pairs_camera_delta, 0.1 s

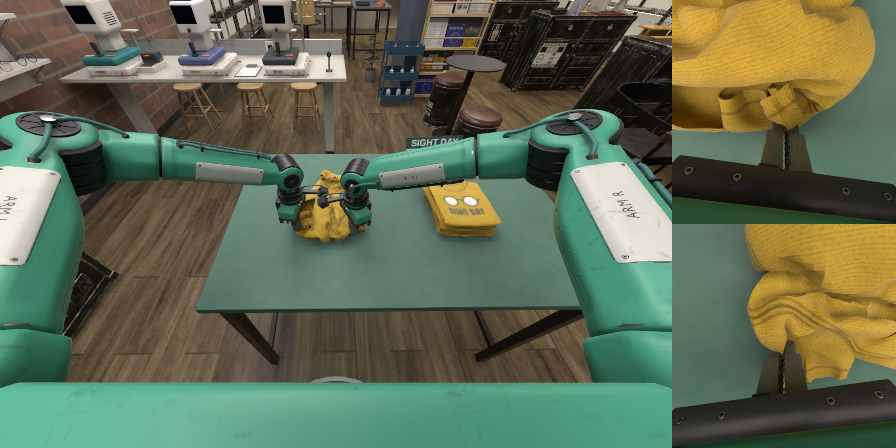R 53 20 729, 0 66 75, -40 -69 60, 4. L -124 8 737, 0 66 75, -17 74 -65, 4. Base. Head 0 49. Camera 576, 0 -66 -75

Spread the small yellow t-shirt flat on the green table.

R: position x=+4 y=-11 z=-7 rotation rx=-0.3 ry=+0.1 rz=-0.1 grip=-4 | L: position x=-3 y=-10 z=-9 rotation rx=-0.1 ry=-0.1 rz=+0.1 grip=-4 | base forward=+0 left=+0 turn_left=+0.0
